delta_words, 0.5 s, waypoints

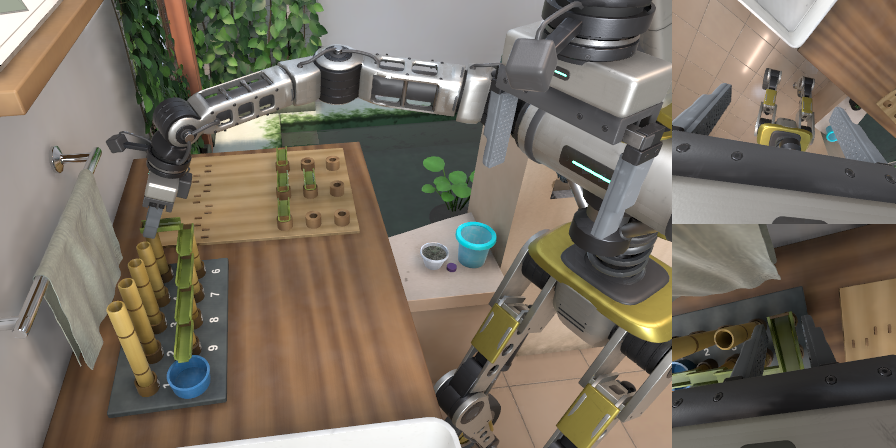R -337 597 733, -40 92 -6, -15 0 99, 39. L 176 268 374, 0 100 0, -53 0 85, 110. Base. Camera 748, -1 64 77, 100 2 0

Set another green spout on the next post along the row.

R right 55 up 34 away 41 cw 1 tipleft 1 open 30 B500500500
